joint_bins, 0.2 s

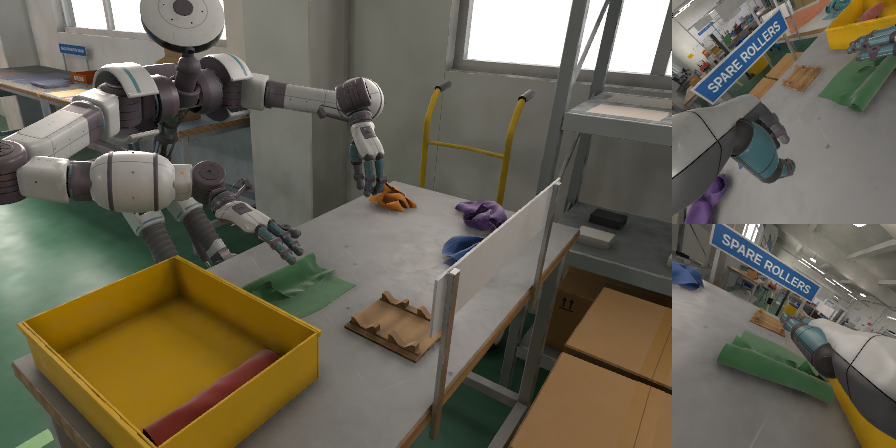R joints 108 65 -90 122 21 -63 88, 768 -272 893, 37 4 -93, 92 -17 36, 35, tips 73 128 92, 38 177 119, 6 190 126. L joints 110 38 -68 102 63 -76 36, 807 58 1003, 0 0 -100, -91 42 0, 30, tips 21 -33 153, 29 -83 155, 6 -83 155. Torso joints 369. Base. Camera 1516 -961 1465, -56 71 -42, 78 62 1

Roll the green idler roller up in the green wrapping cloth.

113 122 128 126 99 120 157 76 129 128 128 128 128 128 128 128 128 128 128 128 128 128 128 128 65 128 128 128 128 128 128 128 128 128 128 128 128 128
